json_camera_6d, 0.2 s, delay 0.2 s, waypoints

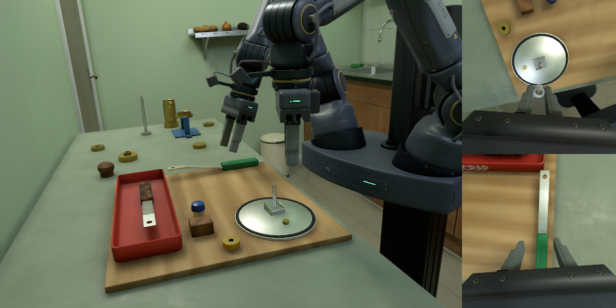R -5 -24 903, -26 95 16, -39 -26 89, 52. L 107 3 620, 6 95 31, 6 -31 95, 19. Base. Camera 332, -6 -95 -30
{"right": {"position": [-0.005, -0.024, 0.903], "rotation": [-0.884, -0.170, -0.435, -0.386, -0.259, 0.885], "gripper": 0.052}, "left": {"position": [0.107, 0.003, 0.620], "rotation": [-0.996, 0.038, 0.076, 0.060, -0.311, 0.949], "gripper": 0.019}, "base": [0.000, 0.000, 0.000]}

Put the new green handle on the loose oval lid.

{"right": {"position": [0.005, -0.017, 0.915], "rotation": [-0.922, -0.194, -0.336, -0.276, -0.280, 0.919], "gripper": 0.052}, "left": {"position": [0.107, 0.003, 0.620], "rotation": [-0.996, 0.043, 0.077, 0.060, -0.306, 0.950], "gripper": 0.000}, "base": [0.000, 0.000, 0.000]}
